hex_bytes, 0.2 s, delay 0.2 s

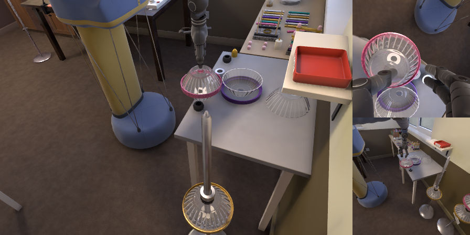R 54 579 941, 2 99 14, 7 -14 99, 60, tips 0 -42 177, 15 40 178, -15 41 178. Base. Camera 1500, -7 71 70, 99 10 0

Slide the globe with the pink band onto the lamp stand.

8538087717647D98B837E8007368028008D28038008E0802800800800
